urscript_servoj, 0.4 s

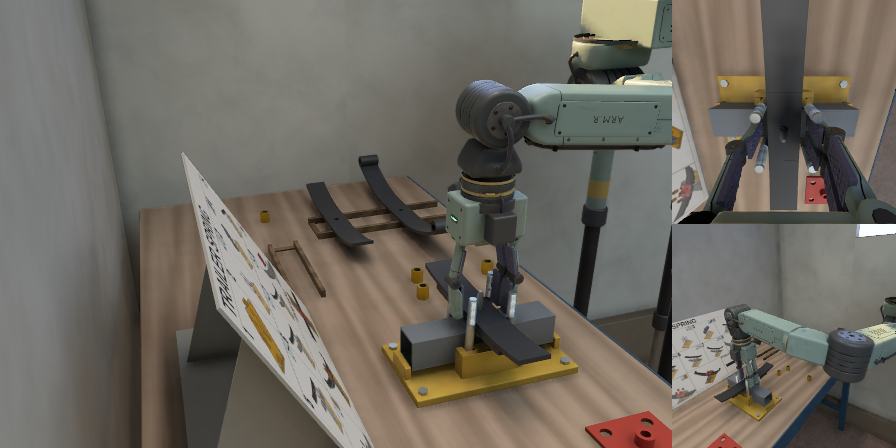R joints -85 97 85 90 83 94 84, 654 351 95, 0 0 -100, -100 -1 0, 54. Torso joints 620. Base. Camera 1019 1007 515, -24 -89 -39, -96 27 -3
servoj([-1.4813, 1.6987, 1.4900, 1.5692, 1.4412, 1.6479, 1.4669])
rq_move(140)
set_torso([0.620])
set_base([0.000, 0.000, 0.0000])

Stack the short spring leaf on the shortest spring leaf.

servoj([-1.4820, 1.7034, 1.4853, 1.5678, 1.4360, 1.6529, 1.4675])
